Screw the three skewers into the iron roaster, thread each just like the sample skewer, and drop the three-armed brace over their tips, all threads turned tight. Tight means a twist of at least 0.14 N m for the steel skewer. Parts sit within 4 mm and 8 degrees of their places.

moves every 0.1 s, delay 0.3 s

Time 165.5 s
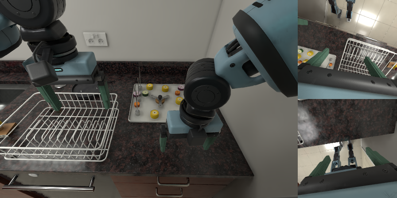C542 R530587296500600500600500505110e580478275 L465557309500600500400500495110e393521286 E497541

hold
B501503497
B502509490
B503517481
B505524474
B506528470
B507529469
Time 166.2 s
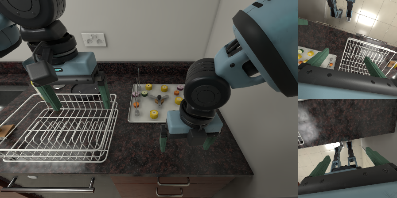C542 R530587296500600500600500505110e579478275 L465557309500600500400500495110e392521286 E497541

B506526472
B504519479
B502510488
B501503494
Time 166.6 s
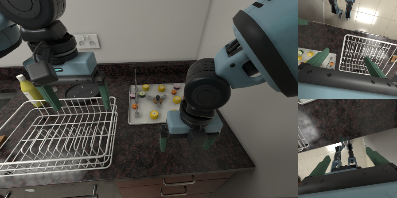C542 R530587296500600499600500504110e582477275 L465557309500600500400500495110e394521285 E497541

B501500491
B502501480
B504503467
B506505457
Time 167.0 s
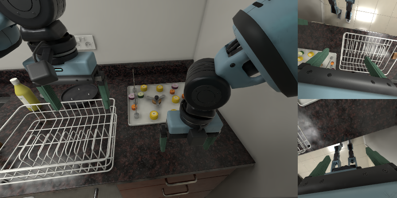C542 R530587296500600500600500504110e579478276 L465557309500600500400500495110e392521285 E497541

B507506448
B507506439
B508506432
B509507428
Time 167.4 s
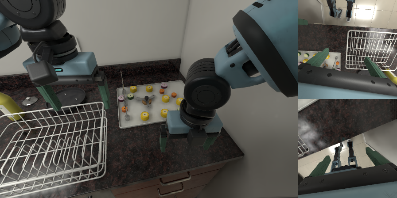C542 R530587296500600500600500504110e580478275 L465557309500600500400500495110e393521286 E497541

B509508425
B509508423
B510507423
B510507425
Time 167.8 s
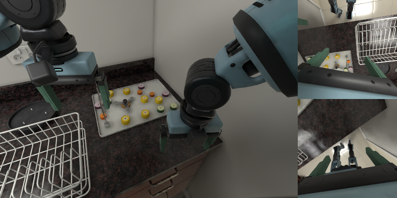C542 R530587296500600499600500504110e579477277 L465557309500600500400500495110e392521282 E497541

B509506430
B508506435
B507506442
B505505451
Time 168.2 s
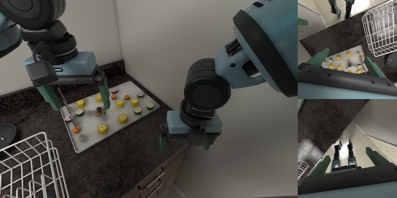C542 R530587296500600499600500504110e579478276 L465557309500600500400500495110e392521283 E497541

B504504461
B503503471
B502501482
hold
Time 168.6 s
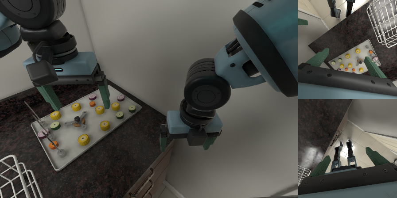C542 R530587296500600500600500504110e580478276 L465557309500600500400500495110e392521285 E497541

hold
hold
hold
hold
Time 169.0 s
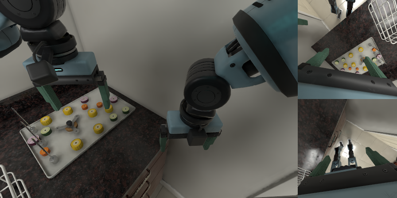C542 R530587296500600499600500504110e580477275 L465557309500600500400500495110e393521286 E497541

hold
hold
hold
E503499
E521496
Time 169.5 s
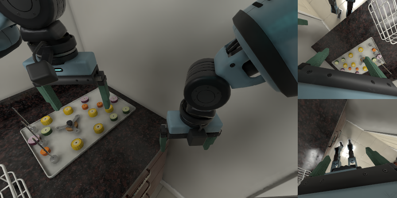C542 R530587296500600500600500504110e580478275 L465557309500600500400500495110e393521286 E497541

E551490
E584484
E607479
E612478
E598480
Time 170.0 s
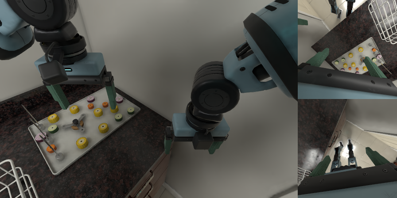C540 R538588292500600500600500492110e585478265 L475558313500600500400500508110e401522299 E504540

E566487
hold
hold
hold
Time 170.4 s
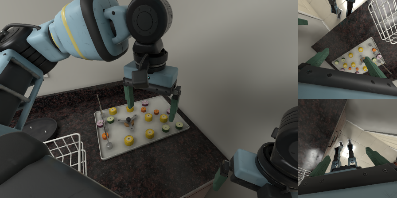C535 R565590268500600500585500447110e594480223 L518560316500600500415500553110e446524339 E532535

hold
hold
hold
L494502508499511500460
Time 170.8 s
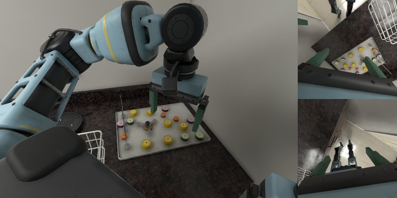C534 R567590265500600500582500443110e593480218 L522560315500600500418500557110e451524341 E535534

L487503516499523501460
L481505523499532502460
L478506527499538502460e477509500
L477507529499541502473e472497496
L477505529499542503500e474497495
